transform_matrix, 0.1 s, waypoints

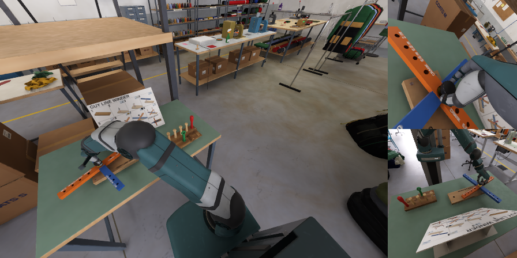R 567 470 106, 0 0 -100, 75 66 0, 19, tips 15 22 125, 15 67 125, 7 45 69. Base. Head -25 47. Camera 13 138 753, 62 -29 -73, -43 -90 0
matrix: -0.665 0.747 -0.001 0.567 0.747 0.665 -0.001 0.470 0.000 -0.001 -1.000 0.106; gripper: 0.019; thumb: 0.015 0.022 0.125; index: 0.015 0.067 0.125; middle: 0.007 0.045 0.069
base: 0.000 0.000 0.000
head: -0.445 0.815

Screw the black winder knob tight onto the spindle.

matrix: -0.665 0.747 -0.004 0.567 0.747 0.665 -0.001 0.470 0.002 -0.004 -1.000 0.107; gripper: 0.023; thumb: 0.003 0.020 0.124; index: 0.026 0.070 0.125
head: -0.442 0.815
